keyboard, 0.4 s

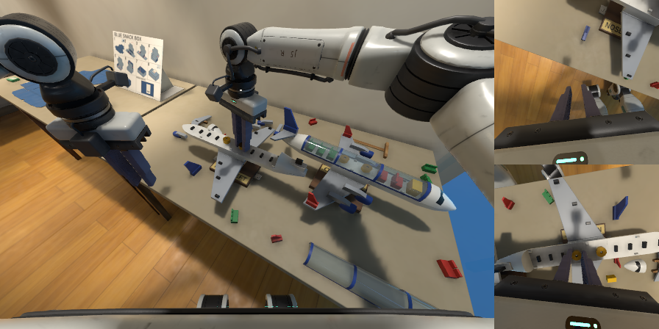R -14 345 385, 0 100 0, -69 0 72, 22. L -246 316 229, 0 100 0, 100 0 -2, 25. Base. Head 0 49. Camera 475, 0 75 66, 100 0 0

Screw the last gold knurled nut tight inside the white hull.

R> k1 e48 x10
